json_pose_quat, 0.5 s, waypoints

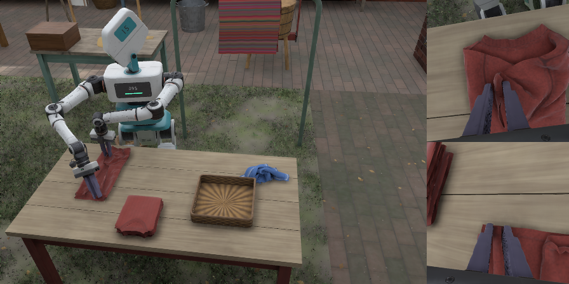R 681 -160 806, 48 31 -82, -17 -89 -43, 18. L 353 -166 812, -11 -3 -99, 19 98 -5, 18. Base. Camera 2005 397 2106, -80 2 -60, 5 100 -3
{"right": {"position": [0.681, -0.160, 0.806], "rotation": [0.195, -0.945, 0.136, -0.224], "gripper": 0.018}, "left": {"position": [0.353, -0.166, 0.812], "rotation": [0.051, -0.098, -0.994, 0.021], "gripper": 0.018}, "base": [0.000, 0.000, 0.000]}

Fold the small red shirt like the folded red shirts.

{"right": {"position": [0.678, -0.172, 0.818], "gripper": 0.022}, "left": {"position": [0.351, -0.177, 0.824], "rotation": [0.048, -0.098, -0.994, 0.019], "gripper": 0.021}}
